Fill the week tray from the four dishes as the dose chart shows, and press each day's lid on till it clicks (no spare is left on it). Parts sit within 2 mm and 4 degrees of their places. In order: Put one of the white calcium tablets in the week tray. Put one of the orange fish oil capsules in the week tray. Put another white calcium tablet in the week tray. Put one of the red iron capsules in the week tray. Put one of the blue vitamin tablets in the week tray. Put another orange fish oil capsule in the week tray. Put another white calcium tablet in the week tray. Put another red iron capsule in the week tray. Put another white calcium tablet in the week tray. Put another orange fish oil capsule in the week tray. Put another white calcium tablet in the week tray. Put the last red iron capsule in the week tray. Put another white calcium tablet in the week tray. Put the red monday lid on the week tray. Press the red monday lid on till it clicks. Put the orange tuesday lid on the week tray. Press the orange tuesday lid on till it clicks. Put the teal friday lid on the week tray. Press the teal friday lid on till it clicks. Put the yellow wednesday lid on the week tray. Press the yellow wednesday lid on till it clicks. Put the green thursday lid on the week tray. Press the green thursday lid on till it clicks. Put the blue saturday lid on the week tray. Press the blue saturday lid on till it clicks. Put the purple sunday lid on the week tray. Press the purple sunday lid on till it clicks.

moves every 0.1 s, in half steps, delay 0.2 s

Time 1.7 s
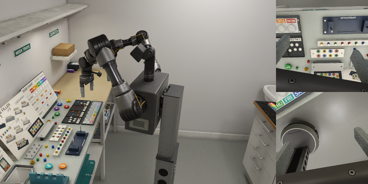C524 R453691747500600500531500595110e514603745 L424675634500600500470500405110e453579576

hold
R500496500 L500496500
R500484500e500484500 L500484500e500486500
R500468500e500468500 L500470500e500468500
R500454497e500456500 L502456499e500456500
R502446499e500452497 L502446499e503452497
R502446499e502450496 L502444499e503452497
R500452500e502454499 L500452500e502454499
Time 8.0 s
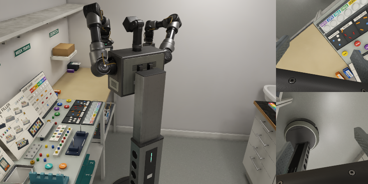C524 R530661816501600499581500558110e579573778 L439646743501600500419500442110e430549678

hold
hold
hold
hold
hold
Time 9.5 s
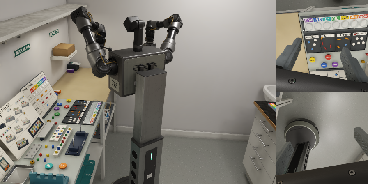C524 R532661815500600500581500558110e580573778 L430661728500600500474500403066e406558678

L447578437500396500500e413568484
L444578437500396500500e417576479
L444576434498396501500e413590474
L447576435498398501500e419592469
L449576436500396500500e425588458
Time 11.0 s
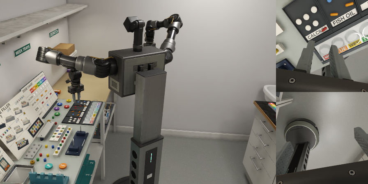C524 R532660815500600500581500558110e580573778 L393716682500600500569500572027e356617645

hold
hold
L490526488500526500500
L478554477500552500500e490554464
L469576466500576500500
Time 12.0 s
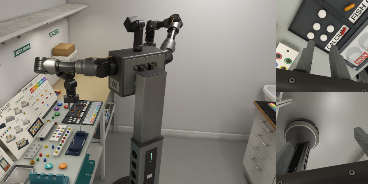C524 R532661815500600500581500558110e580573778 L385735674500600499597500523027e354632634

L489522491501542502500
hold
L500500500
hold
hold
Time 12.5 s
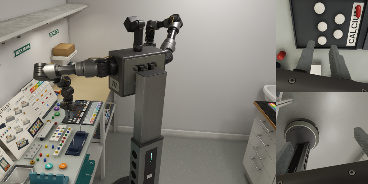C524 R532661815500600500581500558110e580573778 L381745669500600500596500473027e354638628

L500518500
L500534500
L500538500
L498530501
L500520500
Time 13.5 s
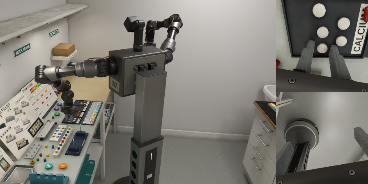C524 R533661815500600500581500558110e580573778 L381753669500600500596500474027e355643629

hold
hold
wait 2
L503482500
L511464501
L545458504
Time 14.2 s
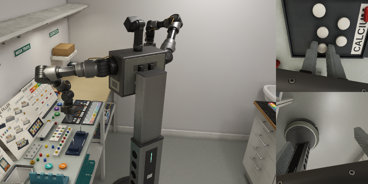C524 R533661815500600500581500558110e580573778 L381753669500600500596500474016e355643630

L583464506
L606472507e506506576
L611480511e514512601
L606490510e521520608
L596498508
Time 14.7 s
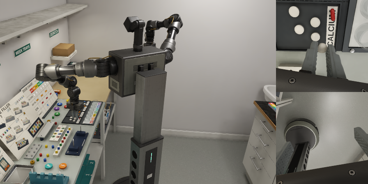C524 R533660815500600500581500558110e580573778 L395744671499600501596501474016e355642637

L568508503
L540514500499500498500
L517512499
hold
hold
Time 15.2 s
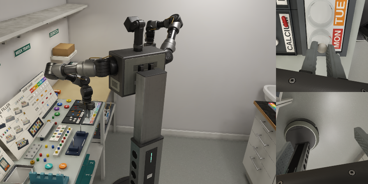C524 R533661815500600500581500558110e580573778 L415744673500600500596500474016e361648659

hold
hold
L501500502500500500510
L500500500500500500508
hold
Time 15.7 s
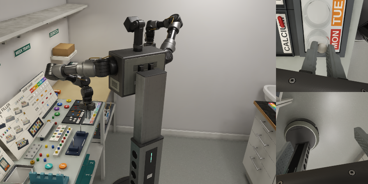C524 R533661815500600500581500558110e580573778 L416745673500600500596500474016e362649659

hold
hold
hold
hold
hold
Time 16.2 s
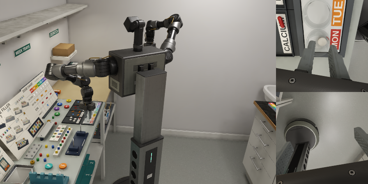C524 R533661815500600500581500558110e580573778 L416745673500600500596500474024e362649659

hold
L497492503500500500495
L489484509
L472486529500506500500
L452494546500512500500
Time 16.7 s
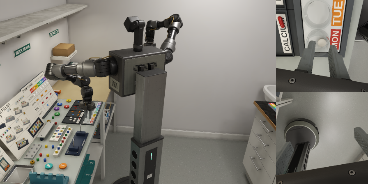C524 R533661815500600500581500558110e580573778 L415745673500600500596500474024e361648659

L437500561500516500500
L431502567500518500500e491474489
L431506567500520500500e495480497
L435508563501522502500e498484504
L449508551503518500500e501488507
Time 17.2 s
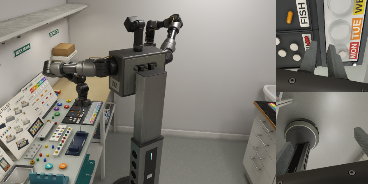C524 R533661815500600500581500558110e580573778 L403743684500600499593500464019e359642656

L464504535500514500500e501494507
L481502518500508500500e501498504
hold
L499500498
hold
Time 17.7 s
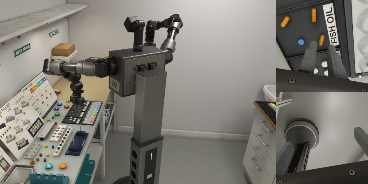C524 R533661815500600500582500558110e580573777 L391745696500600500587500451019e359640657

hold
L502520499500498500500
L502538499500494500500
L502542499
L498530501
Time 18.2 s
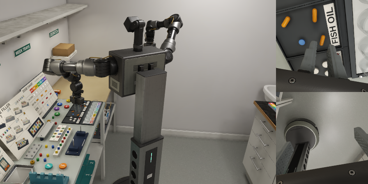C524 R533661815500600500581500558110e580573778 L391746696500600500587500451019e359641657

L500518500
L500510500
L502504499
hold
hold
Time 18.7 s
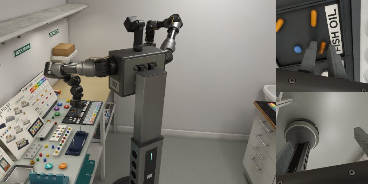C524 R533661815500600500581500558110e580573778 L391753695500600500588500453019e361646658

L500500500500500500487
hold
hold
hold
hold
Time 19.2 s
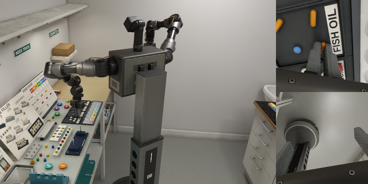C524 R533661815500600500581500558110e580573778 L391753695500600500588500453007e361646658

hold
L502484499
L505466493500498500500
L522458471500490500500
L542462444500482500500
L555470425500472500500
L559478421500466500500e496502483
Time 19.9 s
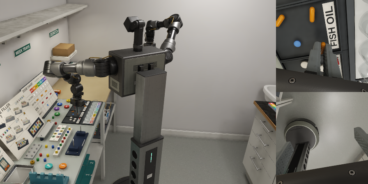C524 R532661815500600500581500558110e580573778 L393748693500600500590500455007e359643656

L561488427500464500500e500510497
L559498442500464500500e506520510
L544508463499468498500e509522514
L526514478497474500500e508522512
L512512490499484498500e505514503
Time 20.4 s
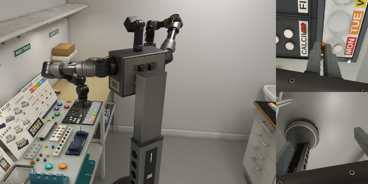C524 R533661815500600500581500558110e580573777 L408743676500600501598500482007e359645653

L505506496500494500500
hold
hold
hold
L500500500500500500508
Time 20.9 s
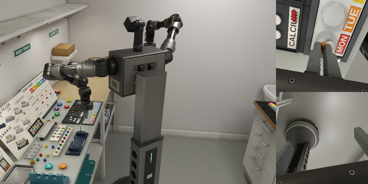C524 R532661815500600500581500558110e580573778 L412745673500600500600500495007e360647655

hold
hold
hold
hold
hold
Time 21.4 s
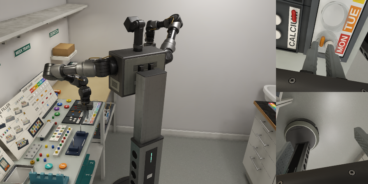C524 R533661815500600500581500558110e580573778 L412745673500600500600500495015e360647654

hold
hold
L496492501500500500514
L487486500
L460486500500490500500
L435494500500480500500
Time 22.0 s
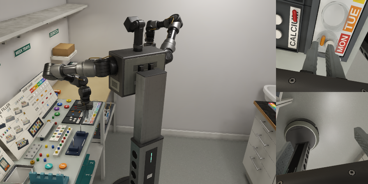C524 R533661815500600500581500558110e580573778 L411744673500600500600500495017e360647654

L416502500500470500500
L413508500500466500500
L428508498500468500500
L450506500500474500500
L476502502501484502500
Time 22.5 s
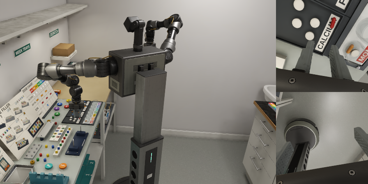C524 R532661815500600500581500558110e580573778 L393744673500600500599500516029e356642639

L491500502
L500500500500500500500
hold
hold
L500520497
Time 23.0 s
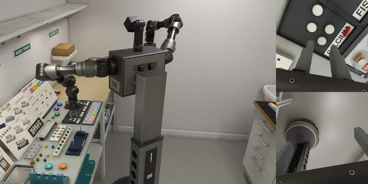C524 R533661815500600500581500558110e580573778 L389745673500600500597500525029e355641634

L502536496
L502540499
L500530500
L500520500e502506509
L500510500e501500507
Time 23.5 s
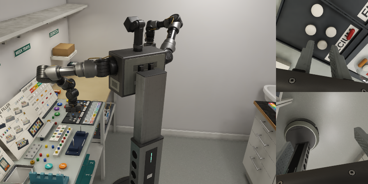C524 R533661815500600500581500558110e580573778 L389751672500600500597500525029e356645635

hold
hold
L502500499
L502500499500500500485
hold
hold
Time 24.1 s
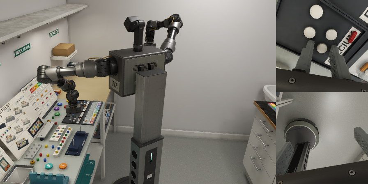C524 R533661815500600500581500558110e580573778 L389753672500600500597500525029e356646636

hold
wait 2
L500484500
L505468503
L534458518
L564460532
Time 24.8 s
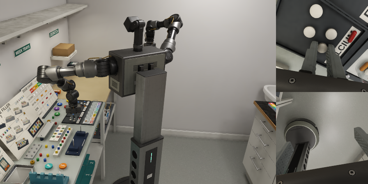C524 R533661815500600500581500558110e580573778 L389752672500600500597500525017e356645636

L584468544
L590480544
L588490539e536512611
L578498531e540514600
L555508522e532516569
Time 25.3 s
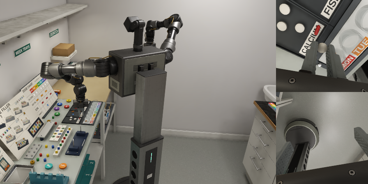C524 R533661815500600500581500558110e580573778 L404744680500600500597500525017e358644652

L532514510
L514512504
hold
hold
hold
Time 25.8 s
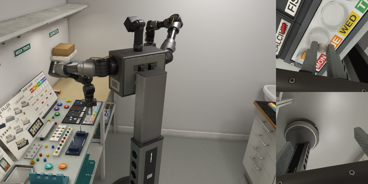C524 R533661815500600500581500558110e580573778 L417745686500600500597500525017e365648668

hold
L500500500500500500508
hold
hold
hold
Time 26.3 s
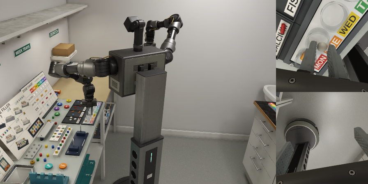C524 R533661815500600500581500558110e580573778 L417745686500600500597500525025e365648668

hold
hold
hold
L497492503500500500493
L489484512500496500500
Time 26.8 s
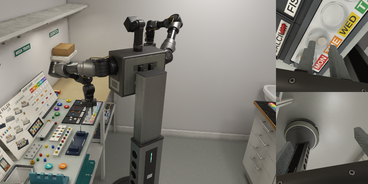C524 R533661815500600500581500558110e580573778 L416745686500600500597500525025e365648668

L467486536500480500500
L444494558500462500500
L430500575500442500500
L424502580500430500500
L422504584500424500500
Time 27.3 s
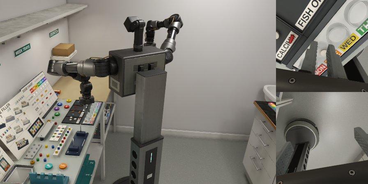C524 R533661815500600500581500558110e580573778 L409743694500600500591500542018e364644666

L424506583501426502500e506492516
L425506582501426502500e512496527
L430504578501426502500e513504525
L444504561500434500500
L460504542500448500500
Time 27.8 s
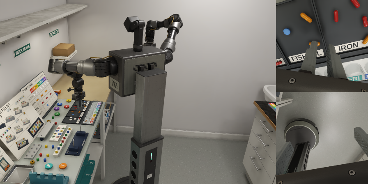C524 R533661815500600500581500558110e580573778 L389744715500600500546500589018e364642669

L477502522501470502500
hold
hold
L502498499
hold
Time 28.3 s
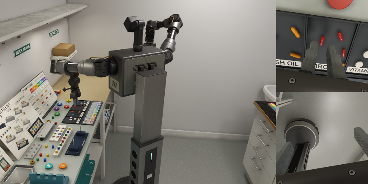C524 R532661815500600500581500558110e580573778 L381745722500600500516500599018e366645672

L500510500
L500528500500498500500
L500538500500496500500
L500534500
L500524500
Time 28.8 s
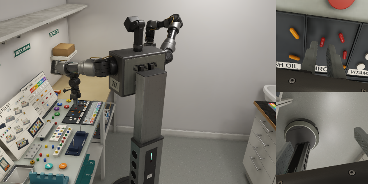C524 R533661815500600500581500558110e580573778 L381749722500600500515500599018e367646672

L502514499
L501506502500500500500
hold
hold
hold
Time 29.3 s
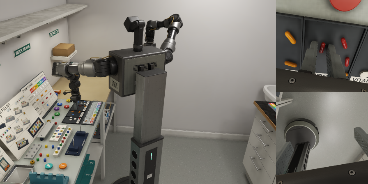C524 R533661815500600500581500558110e580573778 L381753723500600500514500599018e368650673

L499500498500500500489
hold
hold
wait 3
L502482499
L508464491500504500500
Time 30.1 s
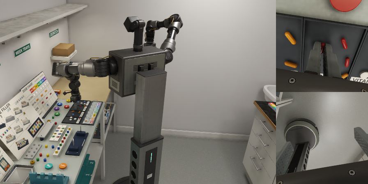C524 R533661815500600500581500558110e580573778 L381753722500600500514500599007e368650673

L529458463500524500500
L553468429500550500500
L566478410500576500500e476476463
L567484406500590500500
L570488407499596498500
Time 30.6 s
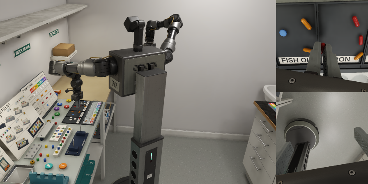C524 R533661815500600500581500558110e580573778 L389746713500600500537500593007e365645668

L571490411499596498500
L571494419499598498500
L567500430500596500500
L549508453498584501500e511514519
L531514471498568501500e510512518
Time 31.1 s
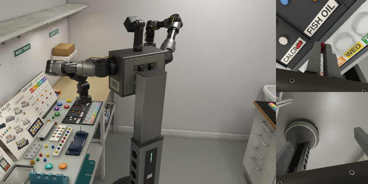C524 R533661815500600500581500558110e580573778 L407743691500600500594500534007e362643662

L514512488499540498500e505504509
L505506496e500502500
hold
hold
hold
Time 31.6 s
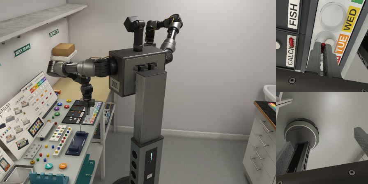C524 R533661815500600500581500558110e580573778 L413745686500600500600500494007e363646665

L500500500500500500508
hold
hold
hold
hold
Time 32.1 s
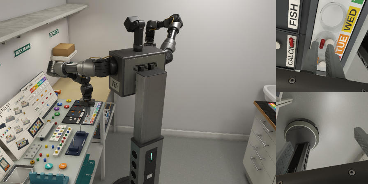C524 R533661815500600500581500558110e580573778 L413745686500600500600500494015e363646665

hold
hold
L496492501500500500510
L487484506
L462486514
L436494523
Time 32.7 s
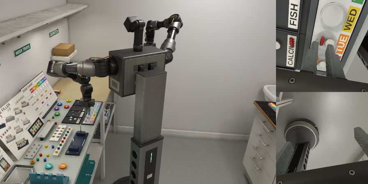C524 R533661815500600500581500558110e580573778 L412745686500600500600500494015e363645665

L417502528
L409506532
L409508532
L416506531
L433504526
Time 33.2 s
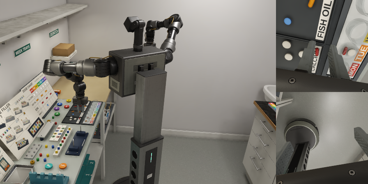C524 R533661815500600500581500558110e580573778 L396744692500600500600500494025e359641656

L452502517
L474502509
hold
hold
hold
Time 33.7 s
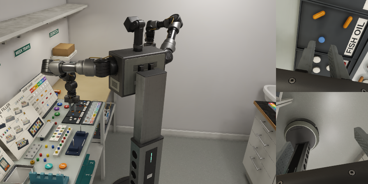C524 R533661815500600500581500558110e580573777 L381745697500600500600500494025e358640653

L502518499
L503536500
L502540499
L500530500e506514510
L500520500
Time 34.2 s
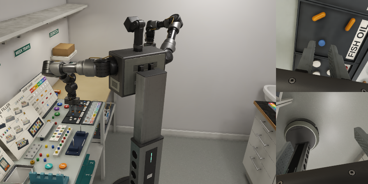C524 R533661815500600500581500558110e580573778 L381749697500600500600500494025e359642654

L501510502
L500504500
hold
hold
L500500500500500500485
hold
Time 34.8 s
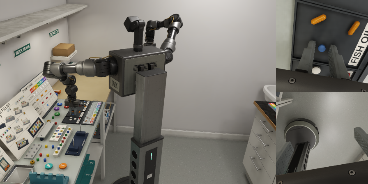C524 R533661815500600500581500558110e580573778 L381753697500600500600500494025e359644655

hold
hold
hold
hold
L502484499500500500497
L510466499
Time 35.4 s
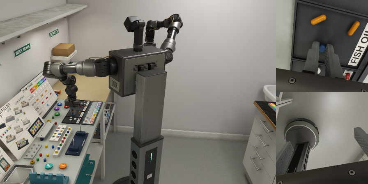C524 R533661815500600500581500558110e580573778 L381753698500600500600500494012e359644655

L541460502
L575464502
L599472503
L603478504
L599488503
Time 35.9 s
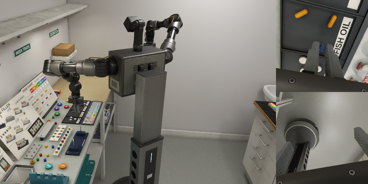C524 R532661815500600500581500558110e580573778 L391746698500600500600500494012e360641657

L585496501e532510562
L562506500
L535514502
L517512499
hold
